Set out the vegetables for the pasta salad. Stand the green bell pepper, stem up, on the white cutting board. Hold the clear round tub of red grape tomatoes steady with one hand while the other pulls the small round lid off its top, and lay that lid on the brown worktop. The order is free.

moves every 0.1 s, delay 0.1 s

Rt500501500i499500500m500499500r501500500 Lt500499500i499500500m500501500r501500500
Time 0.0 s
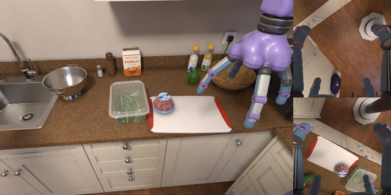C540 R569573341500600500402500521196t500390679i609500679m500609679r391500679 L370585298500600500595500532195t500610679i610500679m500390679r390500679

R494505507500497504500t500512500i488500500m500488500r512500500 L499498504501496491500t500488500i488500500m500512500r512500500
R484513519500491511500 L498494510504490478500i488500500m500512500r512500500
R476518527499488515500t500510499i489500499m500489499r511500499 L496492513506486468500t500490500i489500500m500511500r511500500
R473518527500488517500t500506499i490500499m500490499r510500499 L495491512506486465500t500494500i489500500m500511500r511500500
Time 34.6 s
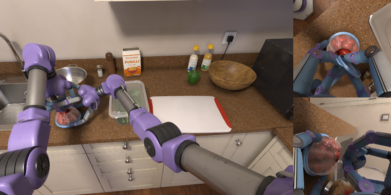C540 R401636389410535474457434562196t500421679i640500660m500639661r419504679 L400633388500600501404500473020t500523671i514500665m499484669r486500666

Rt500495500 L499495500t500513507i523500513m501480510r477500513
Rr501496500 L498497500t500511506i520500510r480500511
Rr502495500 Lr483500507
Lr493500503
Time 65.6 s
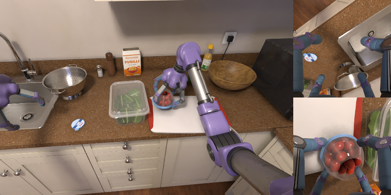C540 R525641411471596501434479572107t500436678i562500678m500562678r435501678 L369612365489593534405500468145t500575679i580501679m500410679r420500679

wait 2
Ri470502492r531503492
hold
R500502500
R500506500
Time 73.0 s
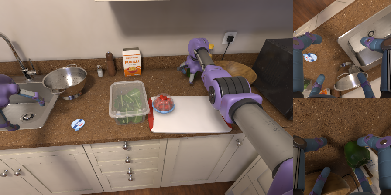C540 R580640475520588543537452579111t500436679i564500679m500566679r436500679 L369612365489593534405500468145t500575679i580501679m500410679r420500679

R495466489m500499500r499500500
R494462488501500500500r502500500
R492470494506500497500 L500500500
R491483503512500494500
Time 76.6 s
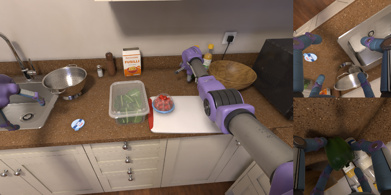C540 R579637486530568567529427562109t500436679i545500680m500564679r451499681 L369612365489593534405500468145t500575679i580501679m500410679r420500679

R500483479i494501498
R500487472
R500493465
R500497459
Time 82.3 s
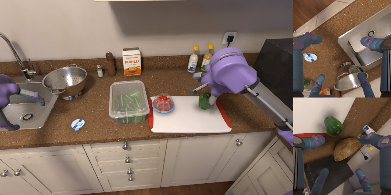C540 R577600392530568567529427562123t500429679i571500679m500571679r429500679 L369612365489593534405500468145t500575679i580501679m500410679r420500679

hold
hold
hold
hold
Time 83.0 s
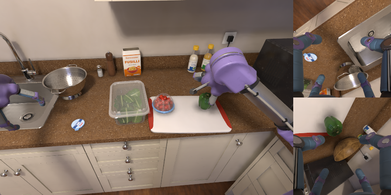C540 R577600392530568567529427562123t500429679i571500679m500571679r429500679 L369612365489593534405500468145t500575679i580501679m500410679r420500679

done
